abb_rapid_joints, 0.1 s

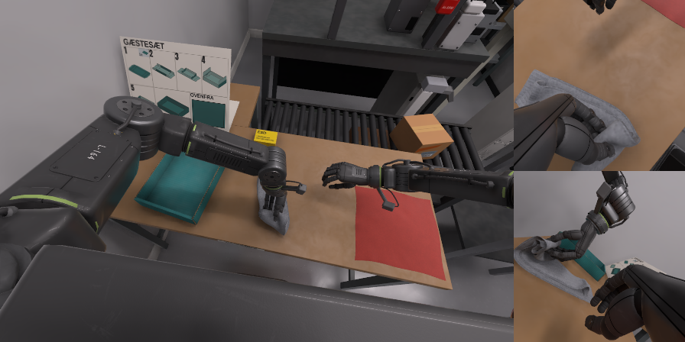R joints 78 50 -130 84 15 41 43, 455 -169 882, 6 46 -89, 13 88 47, 12, tips 12 27 104, 18 51 105, 3 51 105, -11 52 102, -23 54 91. L joints 72 17 -111 97 76 -60 74, 342 -19 858, -68 1 -73, -71 22 66, 8, tips 13 -27 106, 18 -49 106, 3 -47 105, -11 -42 103, -23 -43 92. Torso joints 818. Base. Head 8 59. Camera 122 8 1473, 51 8 -86, 14 -99 0
T_ROB_R: MoveAbsJ [78.5,50.0,-130.1,83.9,15.5,41.0,42.9], vmax, fine, tool0;
T_ROB_R: g_MoveTo 11.7;
T_ROB_R: Set_thumb [12.4,27.0,104.3];
T_ROB_R: Set_index [17.6,51.4,105.2];
T_ROB_R: Set_middle [3.3,51.3,105.4];
T_ROB_R: Set_ring [-10.8,52.0,102.2];
T_ROB_R: Set_little [-23.4,54.1,91.5];
T_ROB_L: MoveAbsJ [72.2,17.2,-111.5,97.0,75.7,-60.1,73.7], vmax, fine, tool0;
T_ROB_L: g_MoveTo 8.3;
T_ROB_L: Set_thumb [13.2,-26.9,105.8];
T_ROB_L: Set_index [18.0,-48.5,105.7];
T_ROB_L: Set_middle [3.5,-47.0,105.4];
T_ROB_L: Set_ring [-11.0,-42.2,102.8];
T_ROB_L: Set_little [-22.6,-42.8,91.9];
Set_torso [818.2];
Set_base [0.0,0.0,0.0];
Set_head [8.3,58.8];

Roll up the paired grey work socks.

T_ROB_R: g_MoveTo 11.9;
T_ROB_R: Set_thumb [12.3,26.7,104.9];
T_ROB_R: Set_index [17.6,51.6,105.3];
T_ROB_R: Set_middle [3.3,51.4,105.5];
T_ROB_R: Set_ring [-10.8,51.9,102.3];
T_ROB_R: Set_little [-23.4,54.0,91.4];
T_ROB_L: MoveAbsJ [70.4,14.6,-109.4,88.3,86.8,-64.7,66.4], vmax, fine, tool0;
T_ROB_L: g_MoveTo 0.0;
T_ROB_L: Set_thumb [12.8,-33.3,103.6];
T_ROB_L: Set_index [17.9,-46.0,104.9];
T_ROB_L: Set_middle [3.6,-45.5,104.8];
T_ROB_L: Set_ring [-10.8,-41.0,102.3];
